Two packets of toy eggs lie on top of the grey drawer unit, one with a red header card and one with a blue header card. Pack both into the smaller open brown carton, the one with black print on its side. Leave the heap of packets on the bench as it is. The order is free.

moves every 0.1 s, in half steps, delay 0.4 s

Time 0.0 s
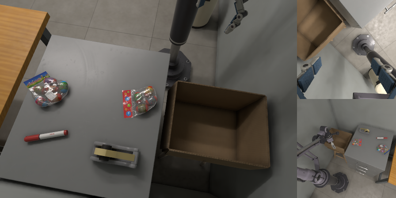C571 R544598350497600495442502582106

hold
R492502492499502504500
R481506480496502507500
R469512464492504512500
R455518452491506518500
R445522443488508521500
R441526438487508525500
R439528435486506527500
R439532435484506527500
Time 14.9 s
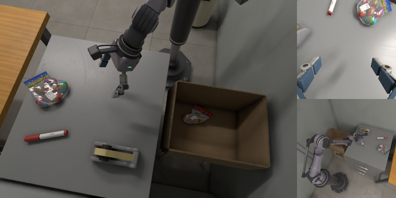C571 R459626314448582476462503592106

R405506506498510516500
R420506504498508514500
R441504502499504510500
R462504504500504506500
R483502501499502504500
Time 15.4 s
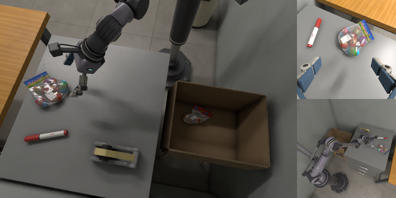C571 R430628316433572480472501596106

hold
R500500500
hold
R498502499
R492518498
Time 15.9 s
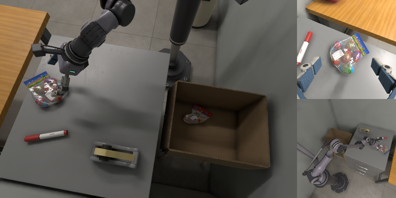C571 R420629317429568482475500597106

R483536495
R477550494
R473556492
R477550494
R485538496500500500460
R490524497500500500460
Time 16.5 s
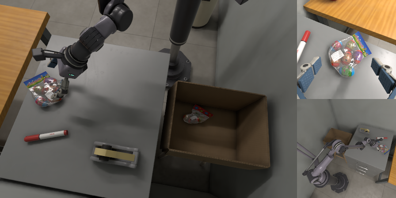C571 R417636316429568482475500597106

R494514498500500500460
R496506499500500500490
R498506501501500498490
R499504502501502498490
R500502500501502498490
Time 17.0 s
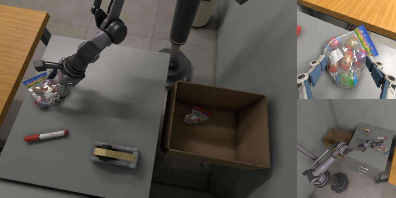C571 R413645315428567482475500597076

R500504500501502496490
R499504502501502496490
R499502502502500499490
R499502502502500499490
R499502502502502499490
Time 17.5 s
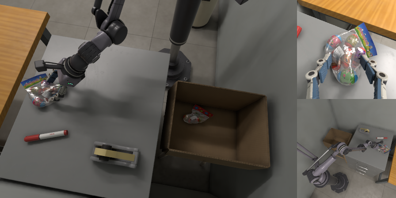C571 R413645314428567481475501597065

R499504502502502499490
R498504501501502498490
R498504501501502498490
R499504502502502499490
R499496502502504499490
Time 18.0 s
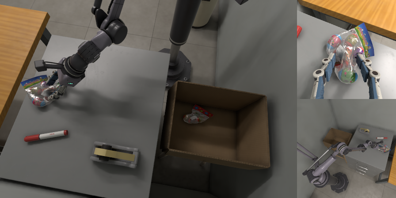C571 R413645314428567481474500597049

R499478502
R506456502501502498495
R518434501501502498500
R529430502
R532444503
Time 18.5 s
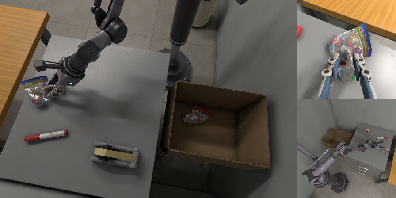C571 R413644314428567480474500597029

R524464503
R512484501
hold
hold
R499500502506504502500
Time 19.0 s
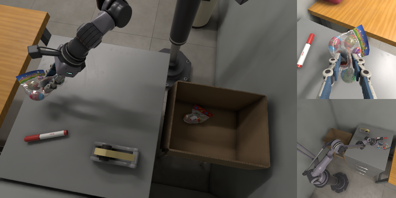C571 R419628315429568479473502596026

R499500502508506502500
R504498499508504500500
R520490495507502498500
R541480493508500494500
R563472489508496492500
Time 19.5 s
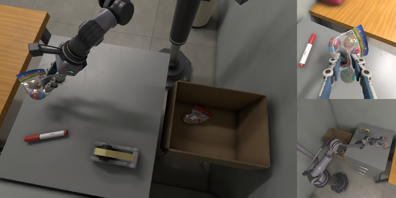C571 R420627315429568480474501597026

R580470487508494488500
R594474485508492486500
R599478482509490484500
R603480481507490483496
R602484483507490483490
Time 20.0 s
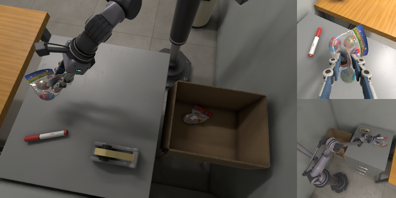C571 R433622312436574479470501596026

R602488483509490484505
R605490482511490484506
R605492482511490484500
R605496482509488482496
R603496481509486484500
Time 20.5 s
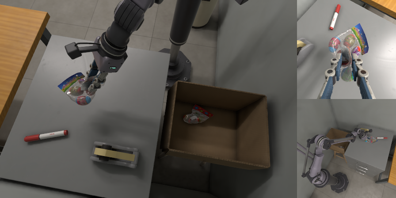C571 R462617307452584476460503592024

R605498482509486484500
R604500484511486484500
R604502484511484484500
R604504484511484484500
R604508484511484484500
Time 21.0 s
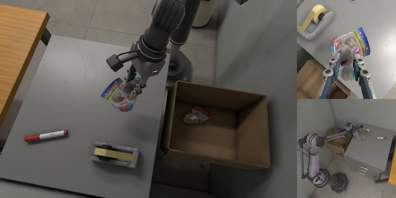C571 R491615302471593478450505586026

R604516484511484484500
R601526487511484484500
R598538490511482484500
R591550492512482487500
R584562497510484488500
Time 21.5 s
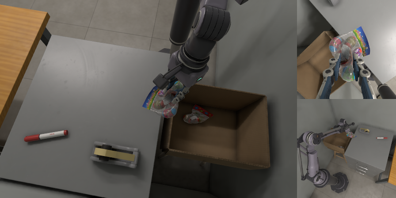C571 R517617298488598483439506579026

R575574500507488490500
R560586507503490490500
R547592509500494494500
R532596511
R523600513
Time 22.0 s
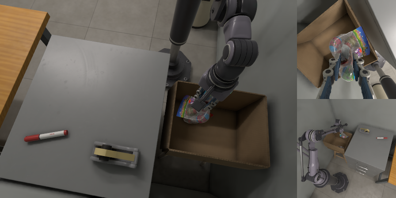C571 R544632296504600492428508569026

R513602514
R506602516
R499602518
R495598519
R491590518
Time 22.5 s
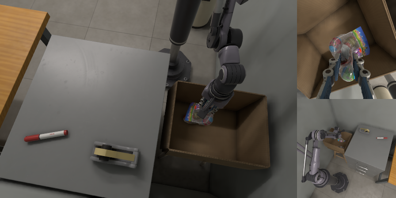C571 R553660299507599492427510567026

R489580516
R488562513
R491544510
R494528507
R496518505499498502540
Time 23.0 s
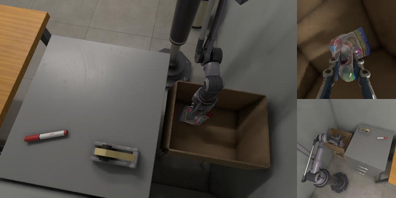C571 R552686304507599492427511567026

R498510501499498502540
R498504499502500501540
R500500500502500501540
R500500500502500501540
R500500500500500500540
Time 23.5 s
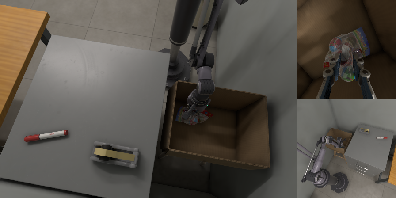C571 R550694306507599492426511566026

R500500500500500500540
R500500500500500500540
R500500500498500501540
hold
hold
